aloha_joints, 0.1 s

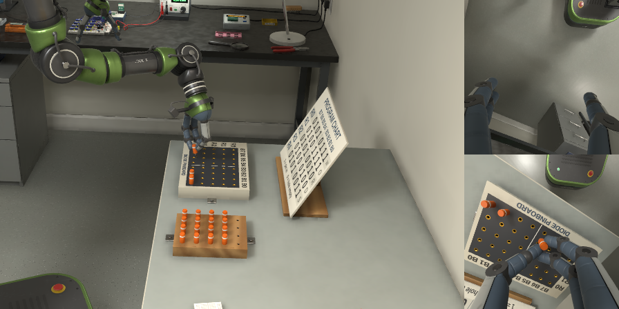R joints -9 6 81 -40 -85 -91, 506 -228 87, 0 -1 -100, -21 98 -1, 0, tips 0 -7 143, 12 12 147, -12 -1 142. L joints 41 33 50 -27 -113 -45, 443 594 138, 0 0 -100, -100 0 0, 126, tips 0 75 145, 12 -74 147, -12 -74 147. Torso joints 845. Base. Camera -85 -1660 895, 39 79 -47, 91 -41 5
[0.712, 0.569, 0.880, -0.473, -1.972, -0.782, 1.00, 0.000, 0.075, 0.145, 0.012, -0.074, 0.147, -0.012, -0.074, 0.147, -0.149, 0.097, 1.419, -0.704, -1.492, -1.580, 0.00, 0.000, -0.007, 0.143, 0.012, 0.012, 0.147, -0.012, -0.001, 0.142, 0.845, 0.000, 0.000, 0.000]

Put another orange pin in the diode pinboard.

[0.713, 0.569, 0.882, -0.473, -1.972, -0.782, 1.00, 0.000, 0.075, 0.145, 0.012, -0.074, 0.147, -0.012, -0.074, 0.147, -0.149, 0.098, 1.407, -0.699, -1.482, -1.572, 0.00, 0.000, 0.010, 0.134, 0.012, -0.012, 0.134, -0.012, -0.008, 0.138, 0.845, 0.000, 0.000, 0.000]
